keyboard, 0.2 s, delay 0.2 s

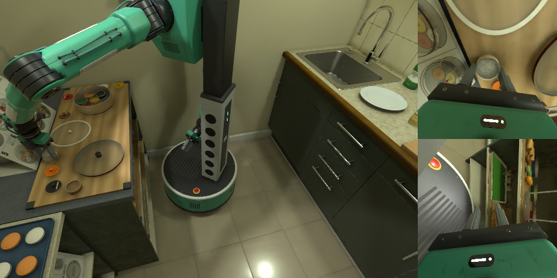R -139 1094 983, -55 55 -63, -47 -83 -31, 34. L -695 751 635, 1 100 0, 98 -1 -18, 53. Base. Camera 1613, 1 71 70, 100 -2 0

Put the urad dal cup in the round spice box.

L> d1 r40 w5 q1 x15
